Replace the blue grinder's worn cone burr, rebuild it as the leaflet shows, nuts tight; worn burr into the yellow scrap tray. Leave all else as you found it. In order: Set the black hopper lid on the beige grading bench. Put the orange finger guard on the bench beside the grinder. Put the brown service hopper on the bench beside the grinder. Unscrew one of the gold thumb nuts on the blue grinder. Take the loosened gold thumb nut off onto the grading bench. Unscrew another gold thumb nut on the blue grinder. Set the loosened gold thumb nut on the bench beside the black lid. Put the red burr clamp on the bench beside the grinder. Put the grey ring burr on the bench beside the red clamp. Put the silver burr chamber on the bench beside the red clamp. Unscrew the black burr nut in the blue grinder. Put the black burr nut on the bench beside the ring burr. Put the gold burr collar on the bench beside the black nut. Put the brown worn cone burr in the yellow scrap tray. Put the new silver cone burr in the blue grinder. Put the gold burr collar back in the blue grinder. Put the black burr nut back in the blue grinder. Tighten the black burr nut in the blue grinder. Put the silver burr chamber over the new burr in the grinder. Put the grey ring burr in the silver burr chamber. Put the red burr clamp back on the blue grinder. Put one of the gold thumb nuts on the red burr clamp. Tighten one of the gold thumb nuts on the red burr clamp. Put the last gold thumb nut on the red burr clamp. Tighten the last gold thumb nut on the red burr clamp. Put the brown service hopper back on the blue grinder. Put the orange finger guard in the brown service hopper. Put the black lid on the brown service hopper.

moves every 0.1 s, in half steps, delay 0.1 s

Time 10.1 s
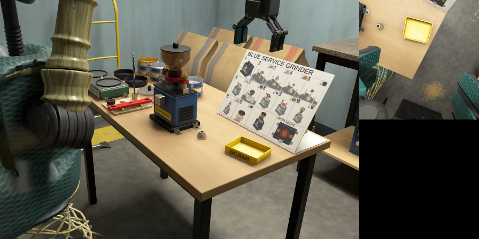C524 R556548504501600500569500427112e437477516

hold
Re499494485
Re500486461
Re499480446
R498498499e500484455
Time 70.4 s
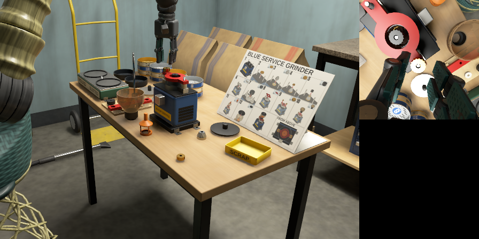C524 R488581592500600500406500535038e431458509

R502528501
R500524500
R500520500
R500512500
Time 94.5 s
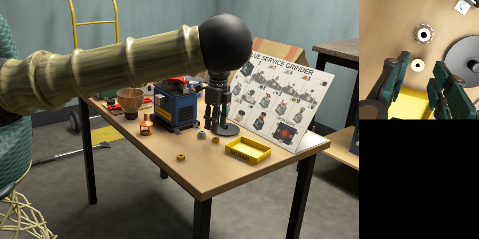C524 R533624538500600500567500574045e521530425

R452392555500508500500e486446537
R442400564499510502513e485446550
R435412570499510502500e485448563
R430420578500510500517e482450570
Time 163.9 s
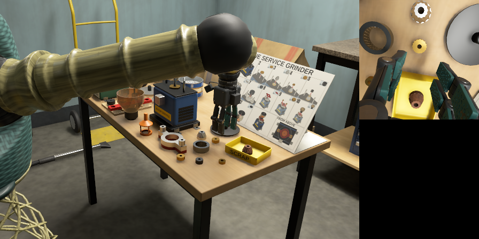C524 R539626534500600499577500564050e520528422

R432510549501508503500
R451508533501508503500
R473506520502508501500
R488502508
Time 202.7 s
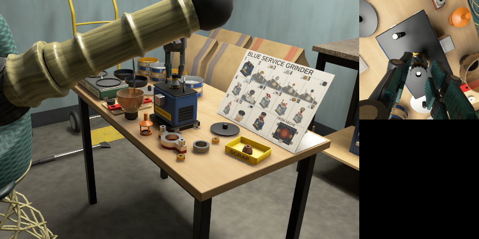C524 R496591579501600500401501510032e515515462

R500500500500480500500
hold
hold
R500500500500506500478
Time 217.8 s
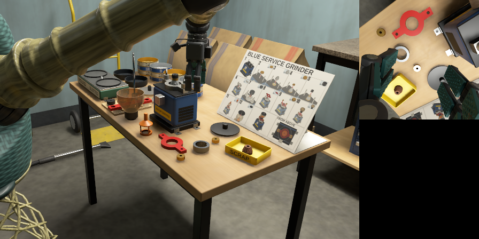C524 R516591535500600501522499598074e508501421

R524616443498468499500e521562461
R515620459498472499497e522556482
R509616476498478499500e522550500
R505600487501482498500
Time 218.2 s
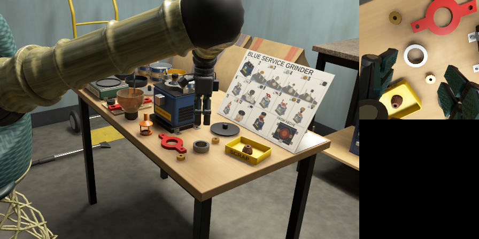C524 R520616523500600500500500600071e513514411

R502572494501488498500
R499542497500492500500
R497516501
hold
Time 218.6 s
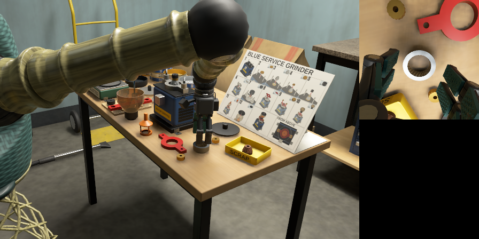C524 R521630522500600500491500600071e516520413

hold
hold
hold
R500510500
R500520500
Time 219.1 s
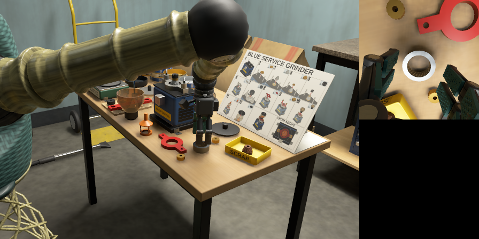C524 R521630522500600500491500600071e516521414

R500526500
R500526500e506514507
R500524500e506512502
R500518500e504508501
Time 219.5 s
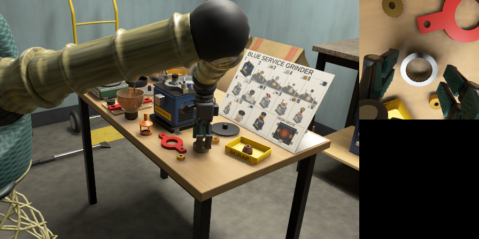C524 R521635522500600500491500600071e517522415

R499510502
hold
hold
R498498499500500500480
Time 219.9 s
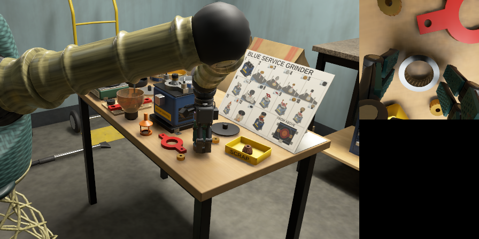C524 R521638522500600500491500600071e517524416

hold
hold
hold
hold
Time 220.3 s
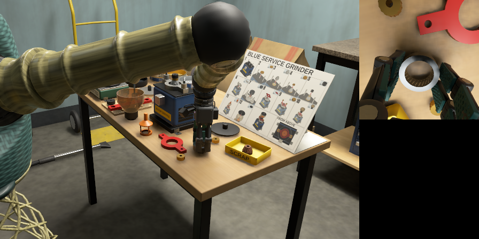C524 R521638522500600500491500600055e517524416

hold
R499480502501502498500
R499458502501504498500
R497422503500508500500e486474480
R495394507500514500500e482466478
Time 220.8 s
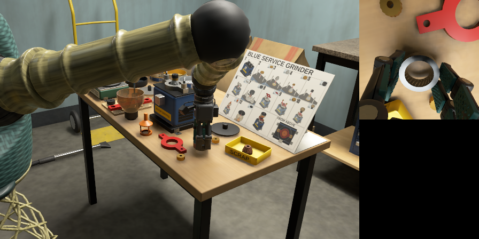C524 R521634522500600500493500600055e516522415

R492378516500520500500e479454488
R488372526497522501500e478448500
R483374539497526501500e478442519
R477380551500528500500e478436537
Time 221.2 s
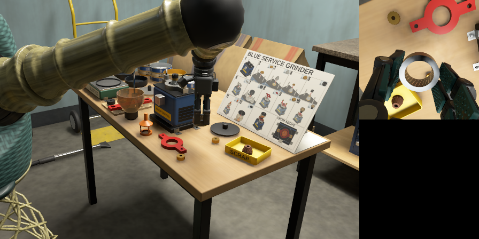C524 R520610525500600500506500600055e512513411

R470392570500532500500e479434556
R462404584500534500500e479434578
R456426599500536500500e477438596
R452448610500540500500e476444609
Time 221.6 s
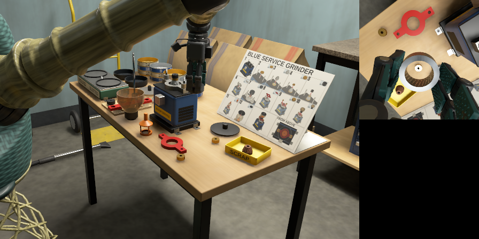C524 R514586539500600500529500596055e508499423

R450470616500542500500e475454619
R449490618502544501500e471464622
R452506612503548499500e471472617
R457516597503550499500e471480605
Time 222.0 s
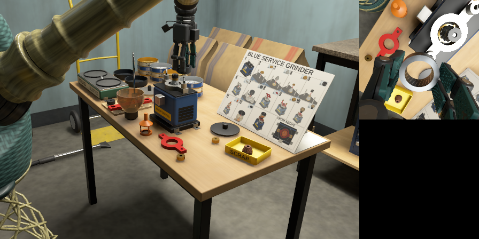C524 R504579564500600499558501582055e502488449

R469518565502544501500
R485516535502534501500
R496506509503520499500
R500500500
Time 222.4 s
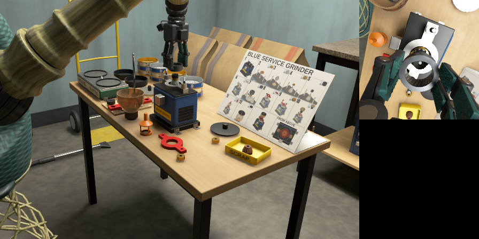C524 R497582579500600499581501559055e497485466

hold
hold
R500518500
R500538500
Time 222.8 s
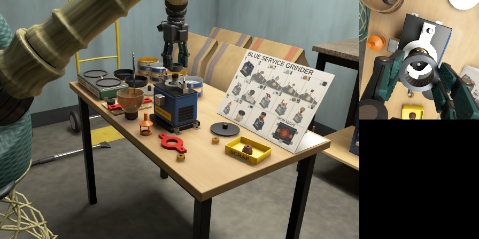C524 R497583579500600500582500557055e496484466

R499548502
R497548501e512522513
R498538499
R501524498
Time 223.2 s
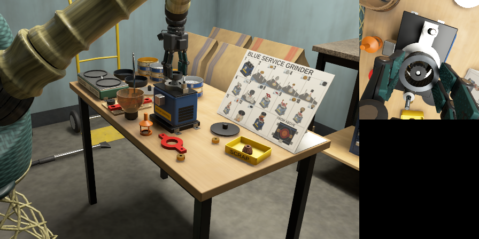C524 R497592579500600500582500557055e498488469

R498518499
R498516499
R500510500
R500504500
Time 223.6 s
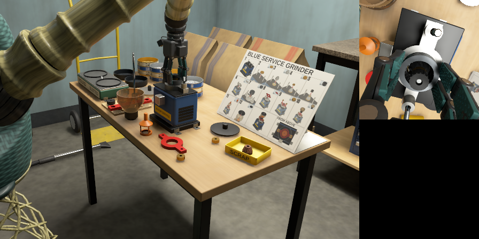C524 R497597579500600500582500557055e499489470

hold
hold
R500498500
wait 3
R499500502500500500517
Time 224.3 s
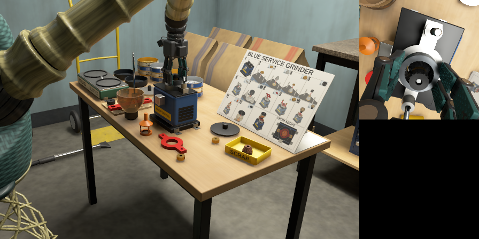C524 R497597579500600500582500557055e499489470

hold
hold
hold
R498494499
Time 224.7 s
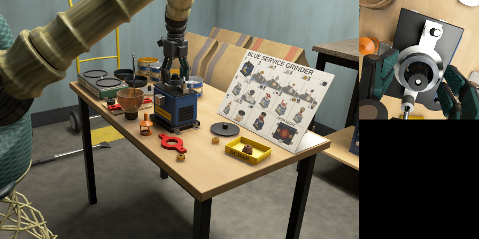C524 R497597579500600500582500557072e499489470

R499482497
R500462489500500500504
R500440466
R498430437500500500509e497472424
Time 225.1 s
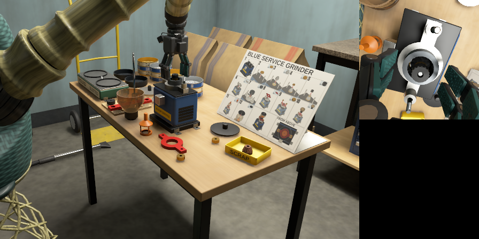C524 R497592578500600500582500557076e498487468

R498440408e500476397
R498468390497500501507e502486387
R497502383497500501500e505500389
R497534390498500499503e511512402
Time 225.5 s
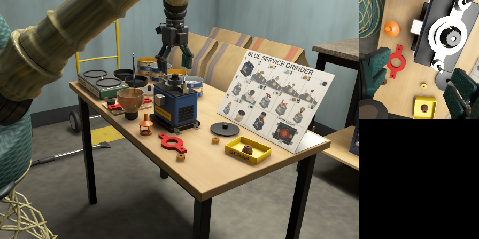C524 R496582557500600500582500557092e497482447

R498566403
R498590420
R498606442e524538475
R497614456e527540495
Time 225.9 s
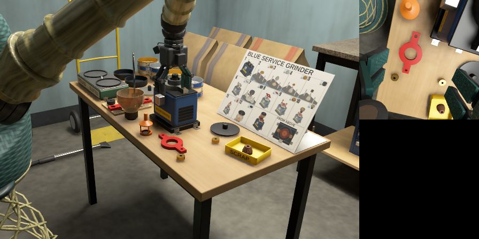C524 R496597538501600500582499557095e500486430

R499616468499498502500e529540515
R500614478e528540528
R498606489500500500500e525538537
R498590495e522536538
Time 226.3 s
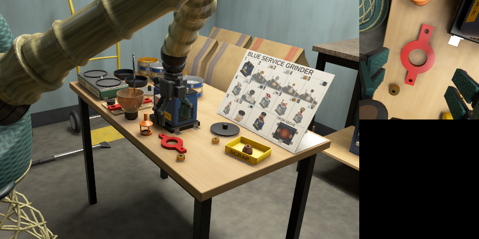C524 R496622531500600500582501557095e506495432

R499560497
R499536497
R498514499
hold
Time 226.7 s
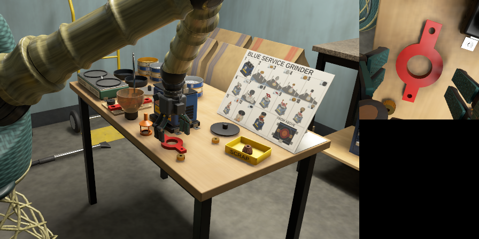C524 R495635531500600500582500557095e510501439

hold
hold
R502514501
R502526501
R500530500
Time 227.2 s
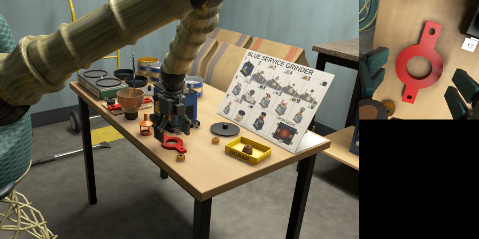C524 R495636531500600500582500557095e510501440

R500524500
R500514500
hold
hold
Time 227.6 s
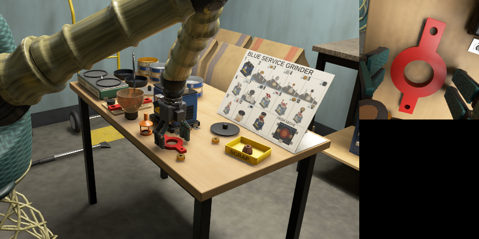C524 R496641531500600500582500557095e511503443

R498498499500500500479
hold
hold
hold
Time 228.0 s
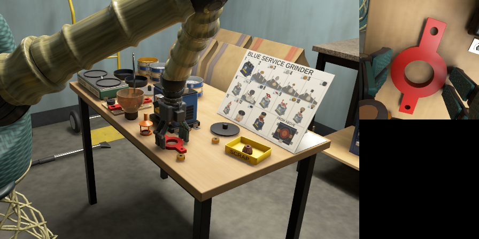C524 R496641531500600500582500557078e511503443

hold
hold
R500484500e499498487
R500462500e494488476
R499430502e485472465
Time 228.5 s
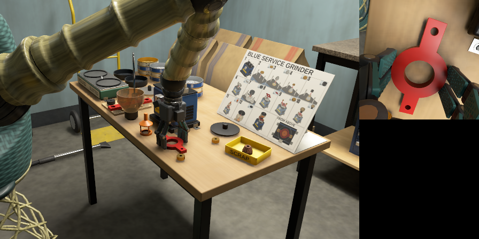C524 R496640531500600500582500557078e511503442

R499404508e479462460
R498388512e473458458
R500382517e471458463
R501378526e471458476
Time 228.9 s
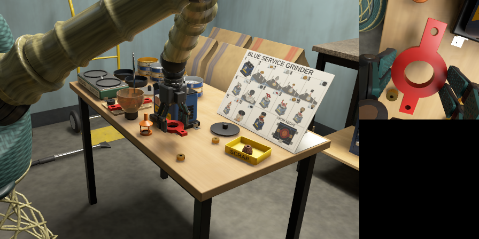C524 R496621532500600500582500557078e507496433

R499380536e473460492
R499386549e474462512
R500394562e476464529
R502406580e478468552
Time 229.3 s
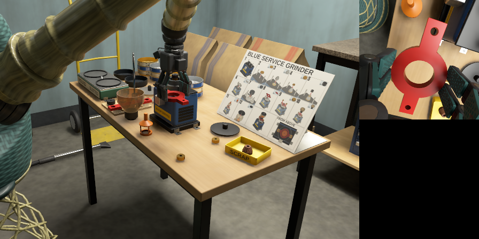C524 R496595539500600500582500557078e501487431

R501424594e481474574
R500450609e486484595
R501476616e490494607
R502508608e496508603
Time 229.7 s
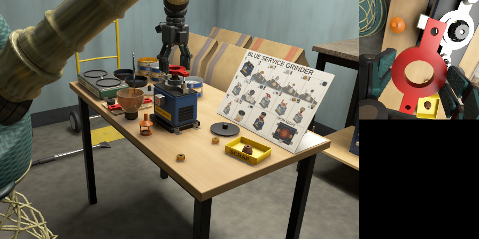C524 R496579559499600499582501557078e497481446

R502530592e500518592
R502538558
R500532528
R500516506
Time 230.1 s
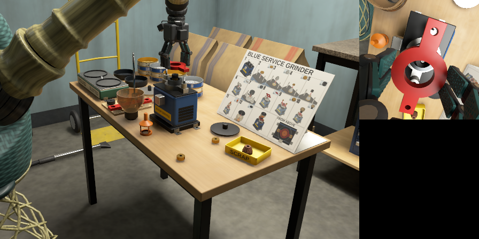C524 R497583578499600499582501557078e496484466

R500504500
hold
hold
R498508499
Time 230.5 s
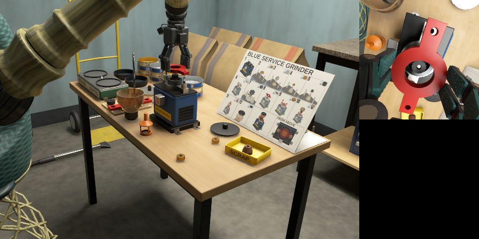C524 R497585579500600500582500557078e497485467

R497514501
R497518501
R500518500
R498526499
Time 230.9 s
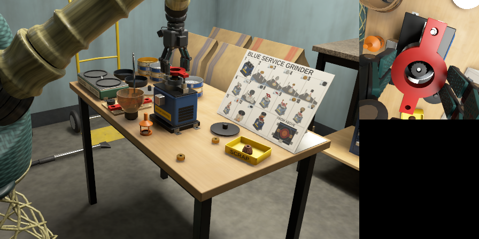C524 R497588579500600500582500557078e497486468

R500532500
R500526500
R498516499e507512503
R498506499
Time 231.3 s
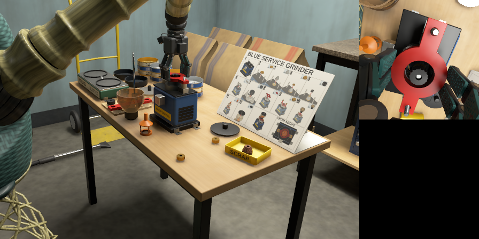C524 R497594579500600500582500557078e498487470

hold
hold
R499500502
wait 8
R500500500500500500517
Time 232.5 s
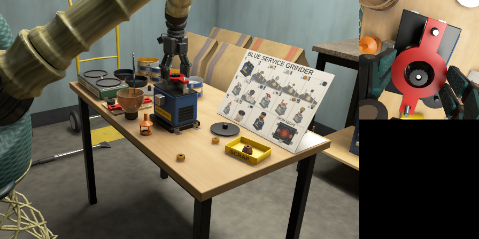C524 R497594579500600500582500557078e498488470

hold
hold
hold
R498490499500498500500
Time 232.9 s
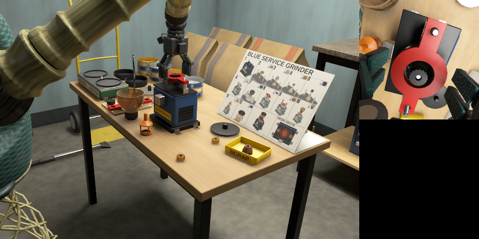C524 R497594579500600500582500557095e498488470

R501476498500496500500
R516462480500494500486
R542456452500490500500
R566466427500486500472e522508412
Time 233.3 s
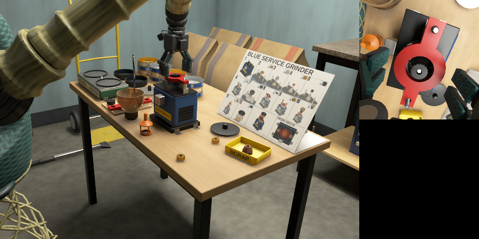C524 R498590578500600500581500559089e498487466

R581486409500486500500e530522402
R586512406500488500478e530530404
R583532409500490500500e529536412
R577556414498490499488e530544426
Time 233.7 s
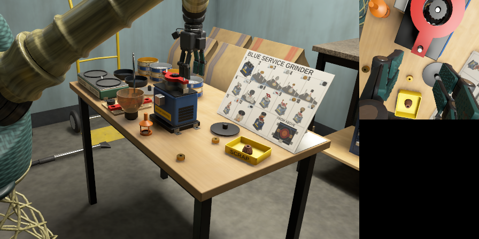C524 R514587560500600501574500567050e504490446

R570574422498490499500e529548440
R559596435498490499500e527552457
R546608451500490500500e526552476
R532614465501492498500e526552493
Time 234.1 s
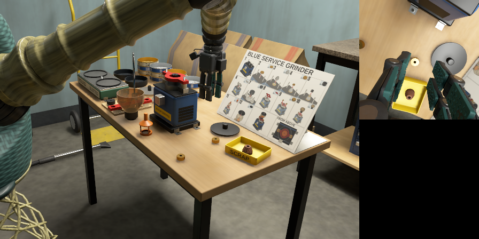C524 R530603542499600500569500573038e510501432

R521614478499494497500e525548507
R509594488499496497500e520540516
R504564495500496500500e512526513
R500534500e505514508
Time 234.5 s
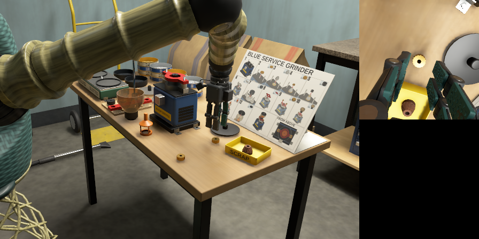C524 R535626536500600499565501576038e515512433

R497512501
R497502501501500498500
hold
R500498500
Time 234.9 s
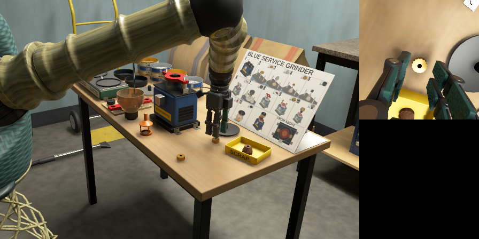C524 R535631536500600500564500577038e516513434

R500504500
R500516500
R502526501
R501528503
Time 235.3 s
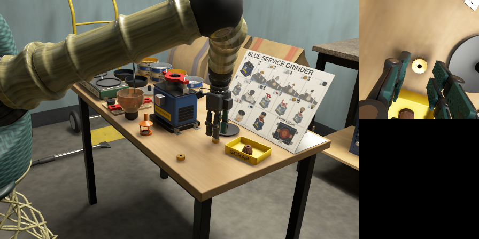C524 R535633536500600500564500577038e516514434

R499526502
R498522499
R498516499
hold
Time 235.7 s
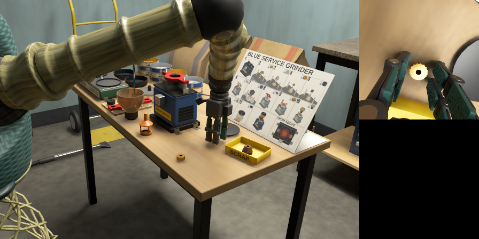C524 R535638536500600500564500577038e517516437

R500500500
R500498500500500500482
hold
hold
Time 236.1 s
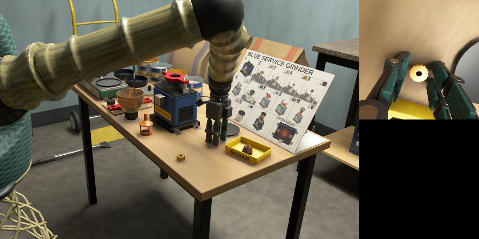C524 R535639536500600500564500577037e517516437

hold
hold
hold
R497480501500498500500e500498489
R497456501500492500500e494488481
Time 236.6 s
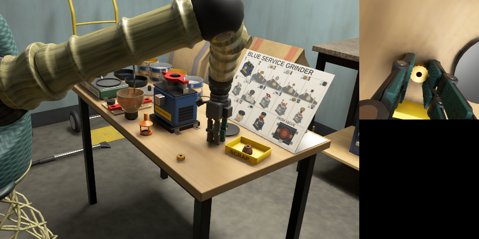C524 R535639536500600500564500577023e517516437

R497420503500480500500e488474474
R493394508500466500500e485468471
R485376516498454499500e483464477
R478372526498448499500e482462487
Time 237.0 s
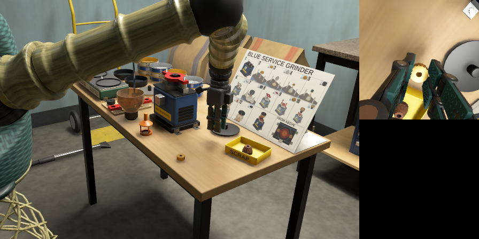C524 R535624537500600500552500585023e515512431

R467376537497444501500e482462504
R458382548499438502500e483464517
R446394563500430500500e485466535
R437408572500428500500e487472551
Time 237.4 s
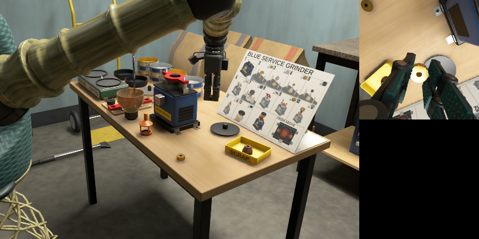C524 R528597544500600500512500599023e511504431

R428426584498426499500e491478565
R421440590500422500500e490484577
R417458597499418502500e491492586
R414472598499414502500e493500593
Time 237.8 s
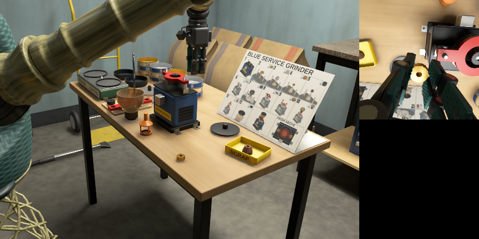C524 R514580562501600500457501590023e509498445

R415488601502408501500e494510596
R417498597502400501500e494520596
R432506579502400501500e496526580
R450508558502408501500e500528558
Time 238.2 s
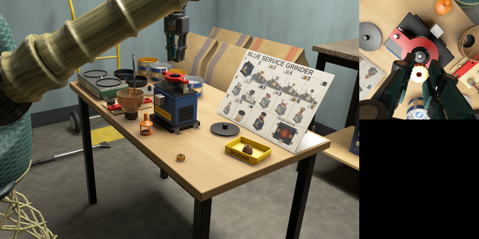C524 R495576583500600499409501541023e507500466

R474504531502436501500e505524532
R487502512500462500500e519544511
R495500502500476500500e539582504
R502502501500486500500e532570501
